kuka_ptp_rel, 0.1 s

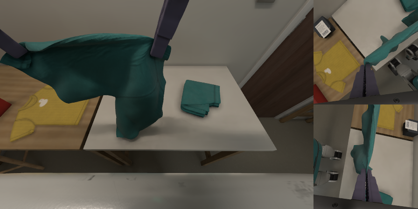R joints 122 26 -74 103 -60 91 -4, 353 -2 1184, 14 31 -94, 99 -2 14, 3. L joints 151 59 -105 112 -57 106 -158, 350 275 1185, 21 0 -98, -52 -85 -11, 3. Torso joints 333. Base. Head 0 54. Camera 142 0 1291, 58 0 -81, 0 -100 0

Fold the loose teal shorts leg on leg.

R: PTP_REL {A1 -1.03, A2 0.16, A3 -0.27, A4 -0.30, A5 0.07, A6 -0.08, A7 -0.76}
R: GRIP(0.3)
L: PTP_REL {A1 -1.26, A2 -0.46, A3 -0.42, A4 -0.74, A5 0.05, A6 -0.05, A7 -0.62}
L: GRIP(0.4)
